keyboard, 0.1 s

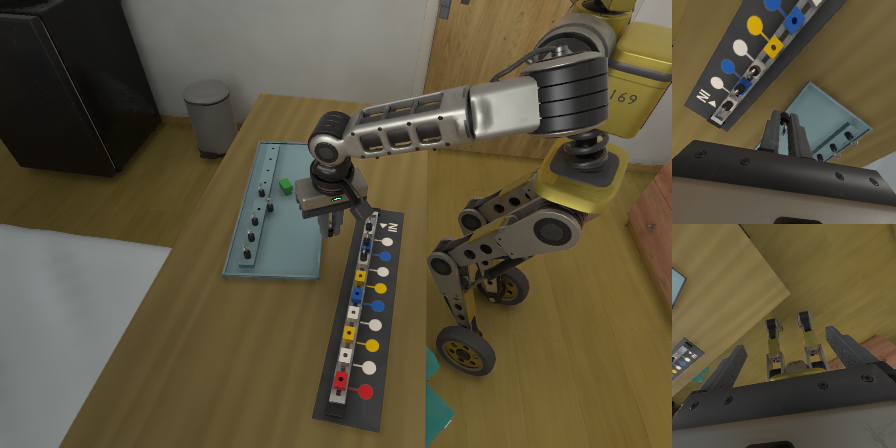R 287 341 1027, 0 100 0, 59 0 81, 110. L -6 548 497, -3 100 6, -94 0 -34, 12. Base. Camera 641, 1 73 68, 100 -1 0

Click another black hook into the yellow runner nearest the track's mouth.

L> d10 s13 e4 x12
